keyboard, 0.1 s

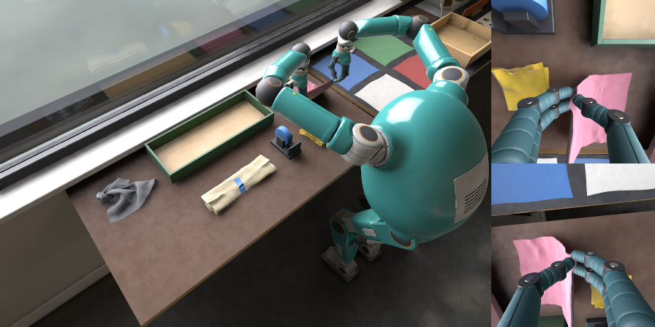R 391 987 1223, 0 100 0, 59 0 -81, 0, tips 0 -6 143, 12 6 145, -12 6 145. L 198 997 1096, 1 100 0, -58 1 81, 0, tips 0 8 143, 12 -9 145, -12 -9 145. Base. Camera 1119, -2 80 60, 100 2 0

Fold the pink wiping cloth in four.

R> d1 s1 L> d1 s1
